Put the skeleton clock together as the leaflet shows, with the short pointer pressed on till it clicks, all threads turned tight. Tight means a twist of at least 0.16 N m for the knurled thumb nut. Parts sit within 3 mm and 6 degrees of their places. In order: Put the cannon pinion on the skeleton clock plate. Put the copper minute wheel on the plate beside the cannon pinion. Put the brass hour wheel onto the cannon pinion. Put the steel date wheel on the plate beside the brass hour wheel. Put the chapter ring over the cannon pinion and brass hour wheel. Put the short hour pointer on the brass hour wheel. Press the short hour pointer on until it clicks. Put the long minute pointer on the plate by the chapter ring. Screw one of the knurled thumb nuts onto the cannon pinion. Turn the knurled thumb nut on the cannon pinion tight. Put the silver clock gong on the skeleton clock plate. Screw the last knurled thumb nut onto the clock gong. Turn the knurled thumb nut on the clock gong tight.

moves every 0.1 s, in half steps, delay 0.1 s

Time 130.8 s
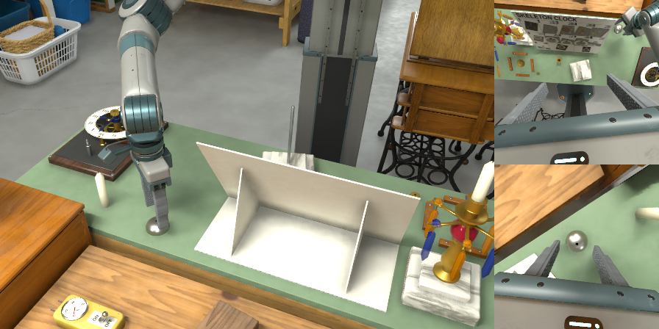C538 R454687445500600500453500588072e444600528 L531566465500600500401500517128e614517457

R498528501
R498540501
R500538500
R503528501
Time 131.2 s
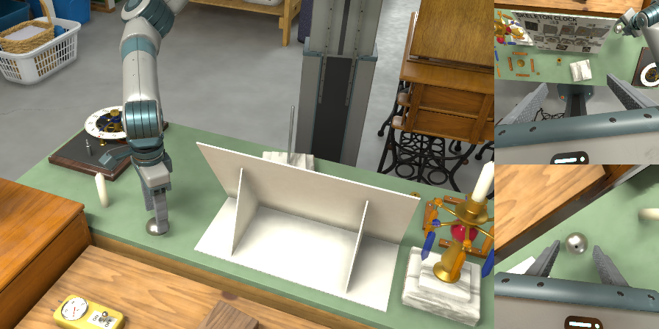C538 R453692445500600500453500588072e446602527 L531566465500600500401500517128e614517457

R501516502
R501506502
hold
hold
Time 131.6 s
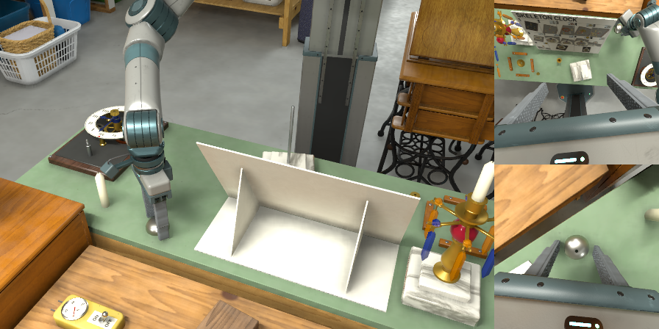C538 R453696445500600500453500588072e448603527 L531566465500600500401500517128e614517457

R504498502500500500460
R504498502500500500460
R504498502500500500460
R501496502500500500490
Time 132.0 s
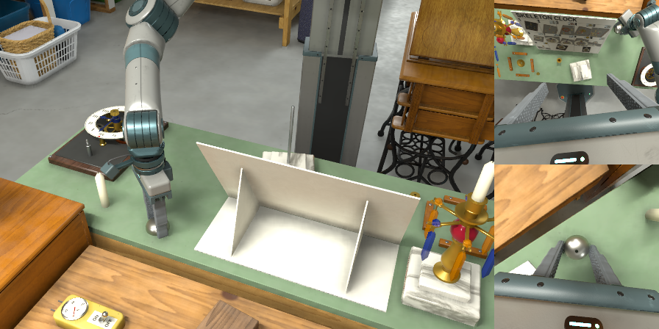C538 R453696445500600500453500588055e448603527 L531566465500600500401500517128e614517457

R501496502500500500490
R501496502501500502490
hold
hold
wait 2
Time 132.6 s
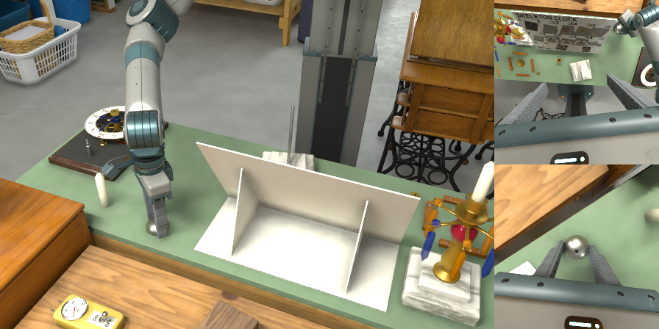C538 R453696445500600501453499588055e448603526 L531566465500600500401500517128e614517457

hold
R497482509
R490468521497498499500
R474452544497496499500e448476544
R459444568500494500500
R445438587502494499500
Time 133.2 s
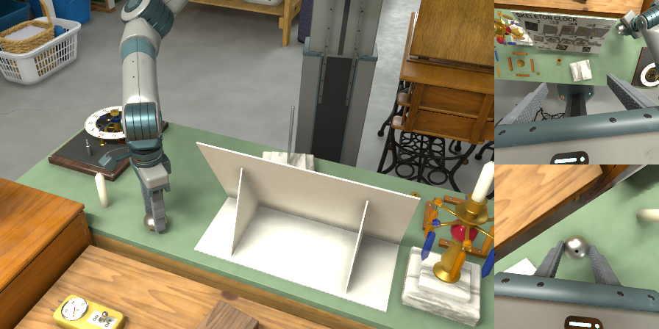C538 R451692448499600499452500588055e443602531 L531566465500600500401500517128e614517457

R437440597502494499500
R431444603502494499500
R427450603502494499500
R423454601502494499500
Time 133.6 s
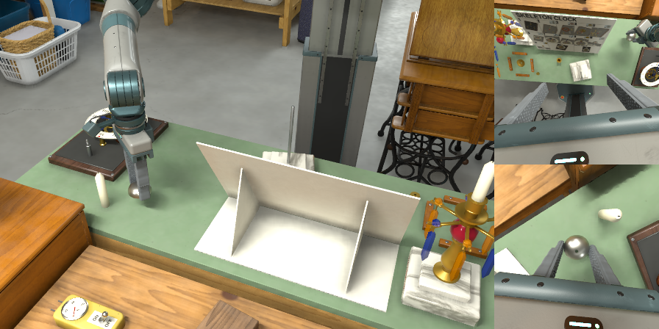C538 R440682464499600499449500586055e429594547 L531566465500600500401500517128e614517457

R420458600502494499500
R418460597500494500500
R414464595500496500500
R408470594500496500500
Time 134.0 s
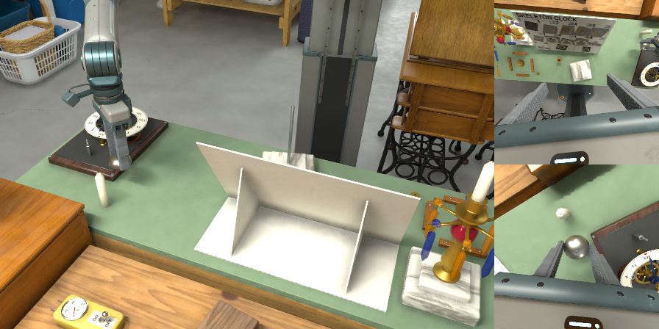C538 R425674482500600500446500584055e419583564 L531566465500600500401500517128e614517457

R407478592502496499500
R410492585502496499500
R418504575500496500500
R438518558
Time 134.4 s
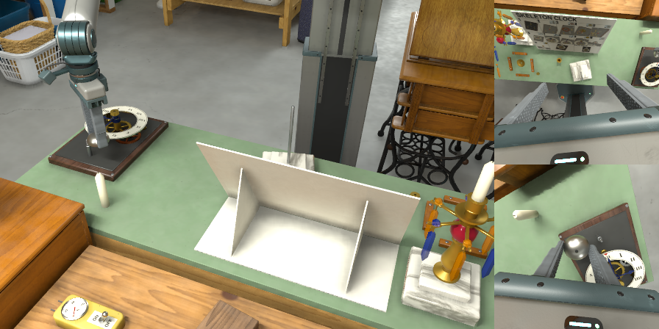C538 R408671498500600500443500582055e413571577 L531566465500600500401500517128e614517457

R460524538
R483518521501500502500
hold
hold
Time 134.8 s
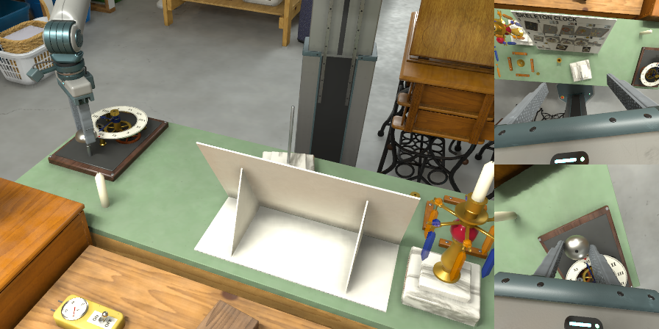C538 R399675506500600500442501582055e412568581 L531566465500600500401500517128e614517457

hold
R501498502
hold
hold
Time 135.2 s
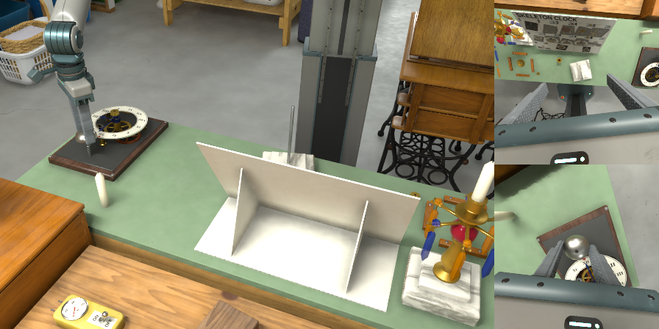C538 R399675506500600500442500582055e412568581 L531566465500600500401500517128e614517457

hold
R504500502
R504504502
R502510503
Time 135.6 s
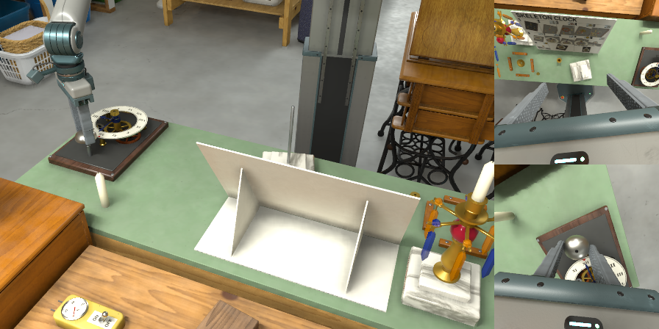C538 R399676506500600500442500582055e412568581 L531566465500600500401500517128e614517457

R501510502
R501510502
R501510502
R502510503
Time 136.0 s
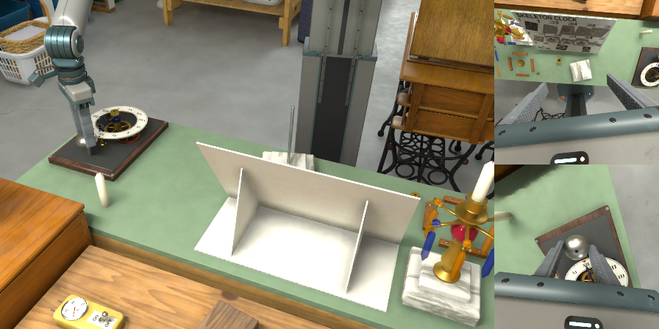C538 R399678506500600500442500582055e413570581 L531566465500600500401500517128e614517457

R504510502
R504510502e502508489
R503512501
R501510502
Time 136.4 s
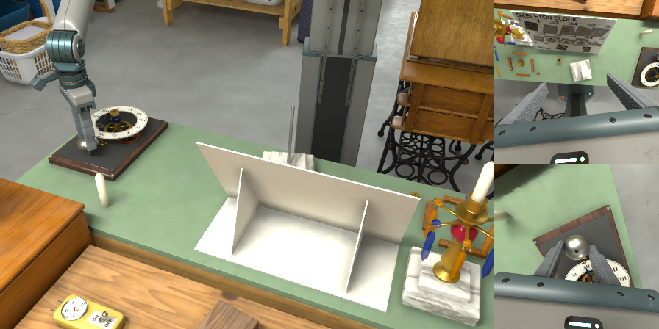C538 R399681506500600500442500582055e413571580 L531566465500600500401500517128e614517457

R503510501
R501510502
R501510502
R501510502
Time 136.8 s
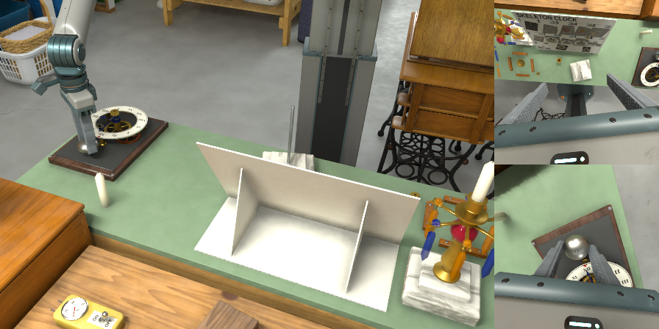C538 R399683506500600500443500582055e413573579 L531566465500600500401500517128e614517457

R504510502
R504510502
R503508501
R501504502
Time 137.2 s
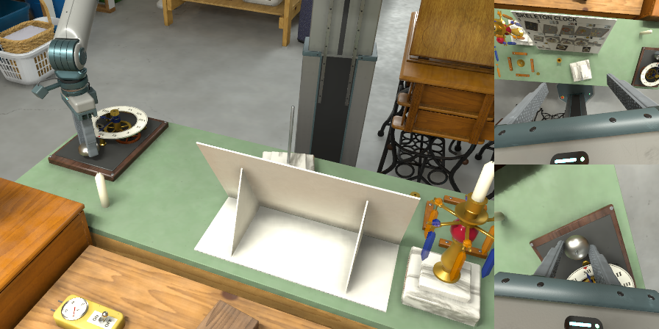C538 R399686506500600500442500582055e414574579 L531566465500600500401500517128e614517457

hold
hold
R502498503500500500513
hold
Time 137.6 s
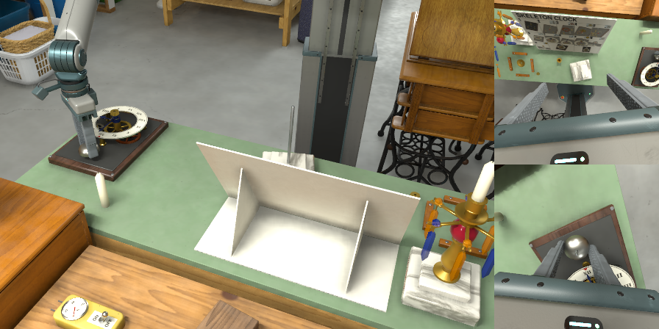C538 R399686506500600500442500582068e414575578 L531566465500600500401500517128e614517457

hold
R503496501
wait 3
R503474501
R504454502
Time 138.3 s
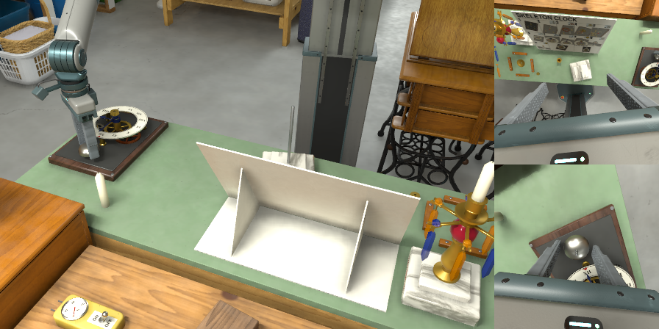C538 R399686506500600500442500582068e414575578 L531566465500600500401500517128e614517457

R511442502498498501500
R528448506500496500493
R559456506500494500500
R589460508500490500493
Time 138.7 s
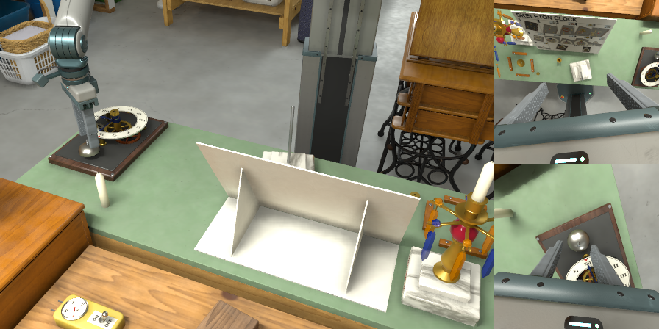C538 R402677506500600500441500581061e412569581 L531566465500600500401500517128e614517457

R615466511500488500500
R626468513500488500493
R633470513502488499500
R635472512501488497493
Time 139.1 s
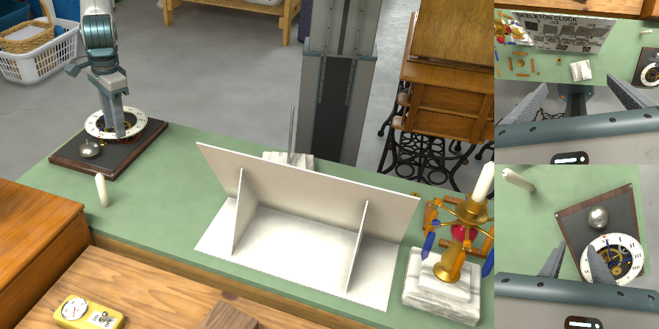C538 R422671508499600499436500577047e411565584 L531566465500600500401500517128e614517457

R634474510501488497500
R634474510501488497500
R634474508500488500500
R634476507500488500500
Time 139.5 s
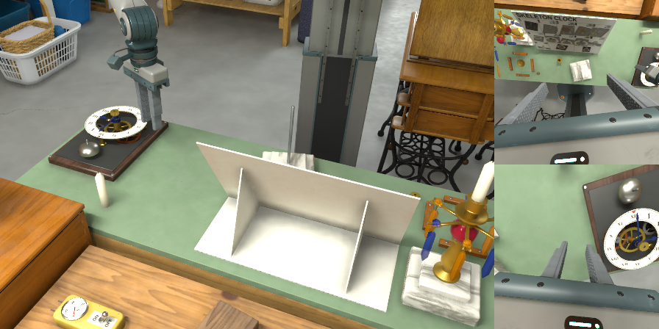C538 R449666510499600500430500571040e412570581 L531566465500600500401500517128e614517457

R636478506500490500500
R635480505502490499500e526570449
R635480502502490499500
R634482500502492499500
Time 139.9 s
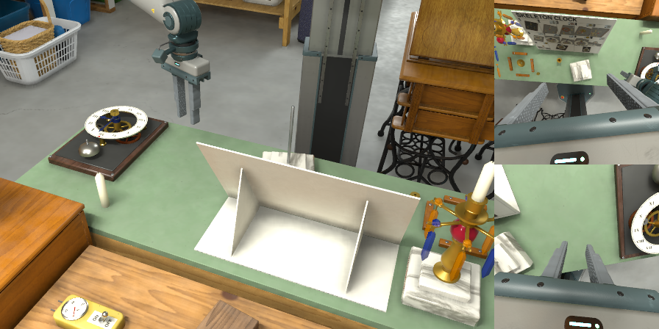C538 R470663511499600500426500567040e416579576 L531566465500600500401500517128e614517457

R637482501500492500500
R636484499499492498500
R636484496500492500500
R634486493500492500500e584584406
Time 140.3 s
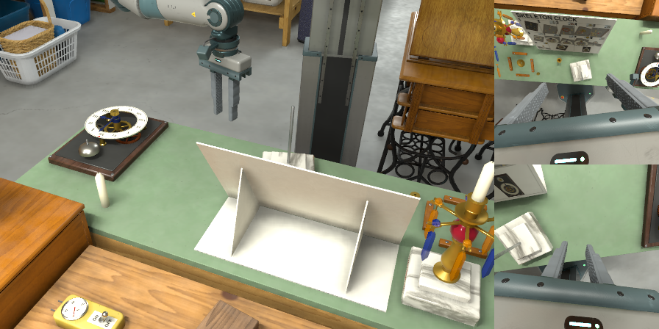C538 R494660510500600499422500563040e425595563 L531566465500600500401500517128e614517457

R637488489500492500500e584558387
R635492488500492500500e580528371
R636494485502492499500e580506359
R634496481502494499500e584492354
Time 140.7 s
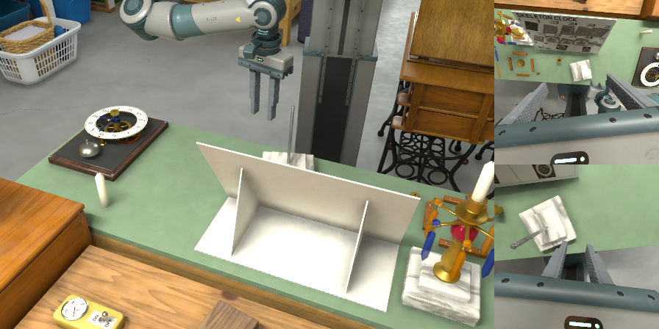C538 R518659508499600499419500559040e440607544 L531566465500600500401500517128e614517457

R634496479502494499500e591478354
R632500475500492500500e600470360
R632502471500490500500e609482385
R629506468499490498500e615500413
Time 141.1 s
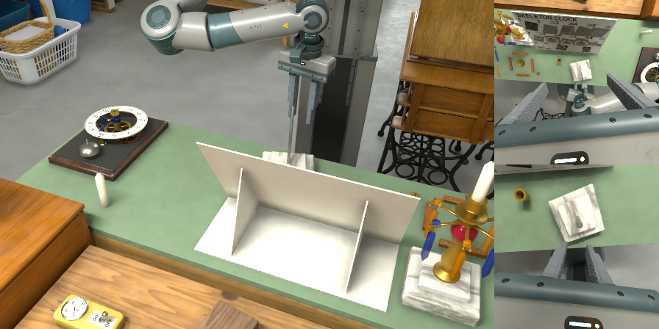C538 R542659504499600500417499555040e457604518 L531566465500600500401500517128e614517457

R629510463501490497500e617512435
R627514460501488497500e620512445
R626516455499486498500e618508454
R624520452499486498500e617502459
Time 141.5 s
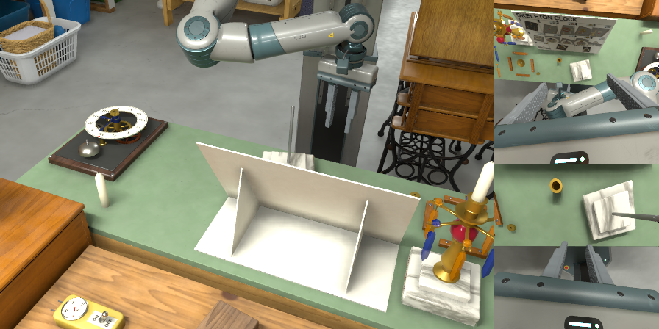C538 R565661497500600500413499550040e479605504 L532566465500600500401500517128e614517457

R622524449499484498500e616496465
R620528445499482498500e612492470
R616534443499480498500
R613542442499478498500
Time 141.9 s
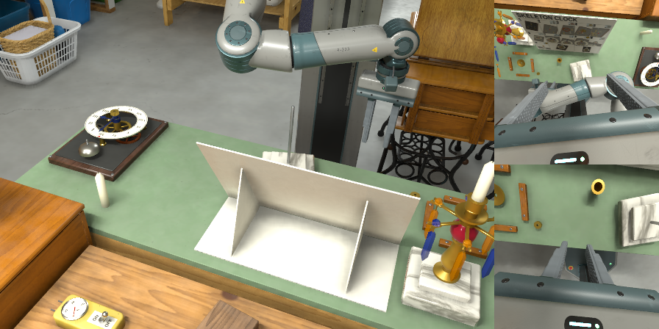C538 R587666487499600501408499540040e501605497 L532566465500600500401500517128e614517457

R606552442497472499500
R598562445496468498500
R578574456496464498500
R559578466498462497500
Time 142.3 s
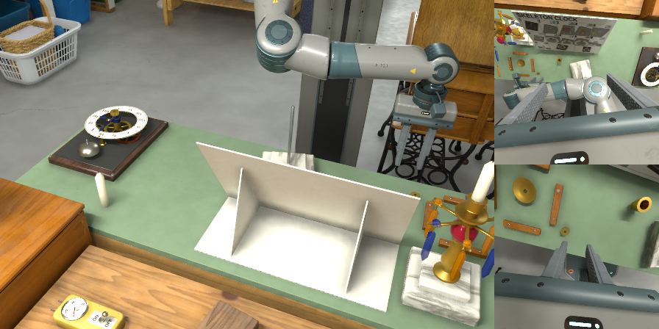C538 R606676477499600501403499524040e522603494 L532566465500600500401500517128e614517457

R533568481498468497500
R515550490498476497500
R503528498499486498500
R498512501
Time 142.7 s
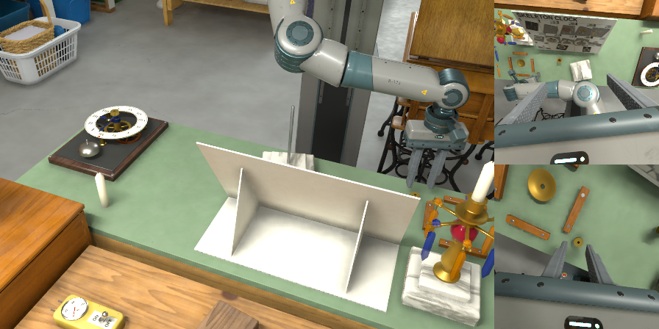C538 R612688473500600500400500505040e532604497 L532566465500600500401500517128e614517457

hold
hold
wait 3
R497498502
hold
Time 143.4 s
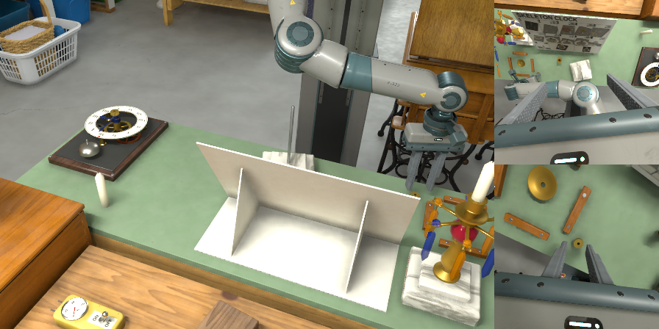C538 R612688473500600500400500504040e532605497 L532566465500600500401500517128e614517457

R497500502
hold
hold
hold
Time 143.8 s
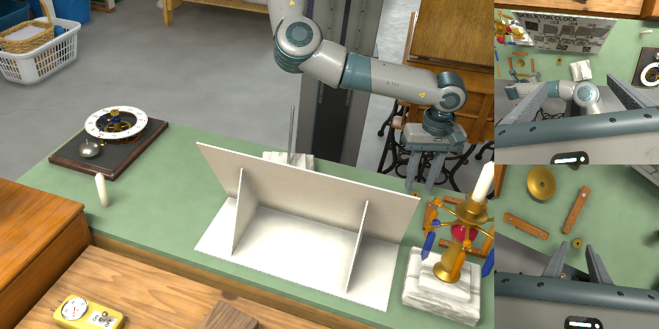C538 R612689473500600500400500504040e532605497 L532566465500600500401500517128e614517457

R497510499
R493524497
R494530499
R497528499
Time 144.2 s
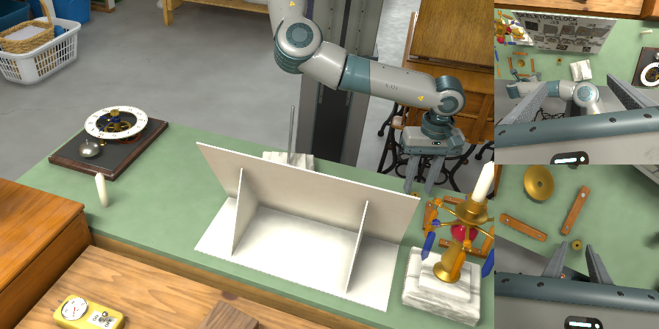C538 R611692472500600500400500504040e532606498 L532566465500600500401500517128e614517457

R500520500
R498514501
R499506503
hold
